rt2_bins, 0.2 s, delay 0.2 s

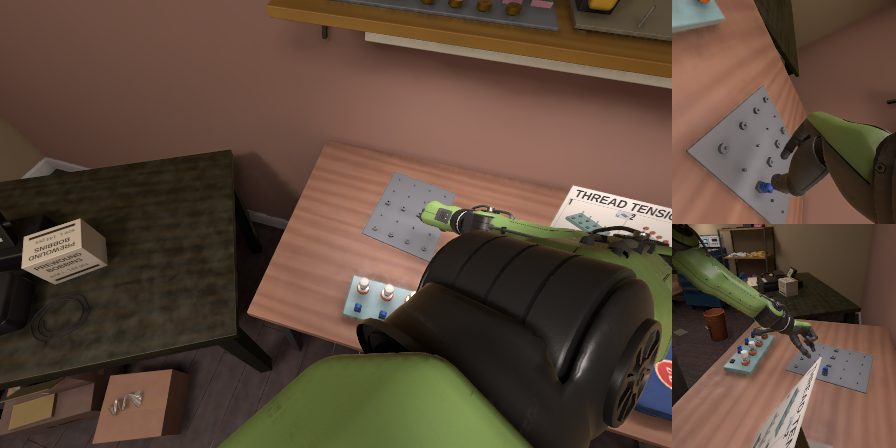R 296 -579 86, 20 -51 -84, 93 37 0, 14, tips 15 26 124, 15 68 125, 7 44 74, -10 40 66. Base. Head -40 57. Camera 103 -45 836, 41 -35 -84, -64 -77 0

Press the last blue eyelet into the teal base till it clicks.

0 129 124 123 126 126 122 217 128 128 128 128 128 128 128 128 128 128 128 128 128 128 128 128 128
